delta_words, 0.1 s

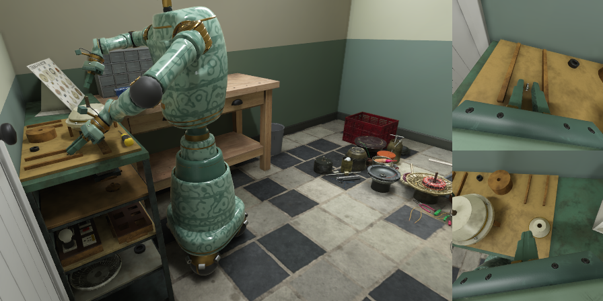R -692 249 1360, -34 82 -46, -81 0 59, 0. L -574 390 903, -71 54 -46, -54 0 84, 18. Base. Camera 1237, -2 42 91, 100 5 0

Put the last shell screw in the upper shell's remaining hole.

R right 0 L right 0 tipaway 0
